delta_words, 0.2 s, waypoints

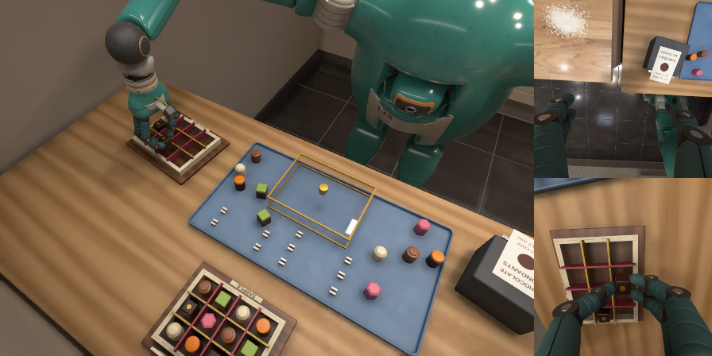R -251 536 527, 0 100 0, -62 0 -78, 18, tips 0 -18 145, 12 17 146, -12 16 147. L 602 319 189, 0 100 0, -85 0 52, 126, tips 0 75 145, 12 -74 147, -12 -74 147. Base. Camera 614, -1 80 60, 100 1 0

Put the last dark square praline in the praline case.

R down 4 ccw 2 close 14t500505498i500497499m500496499 L left 1 B500500500
